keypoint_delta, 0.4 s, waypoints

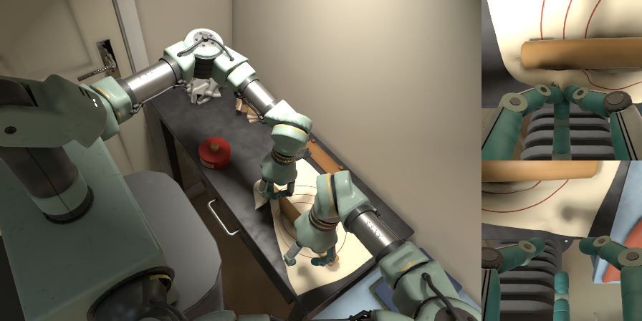R 157 788 326, -12 99 -8, 7 -7 -99, 44, tips 0 -30 146, 26 15 146, -26 15 146. L 94 821 510, -12 99 -8, 89 7 -44, 0, tips 0 12 145, 6 -3 144, -5 -3 144. Base. Camera 1732, 1 80 60, 100 -2 0

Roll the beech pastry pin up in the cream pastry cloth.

R500500500500500504500500495t500500500i500500500m500500500 L514499509500501499500501499t500491496i490505495m511506493 B500500500
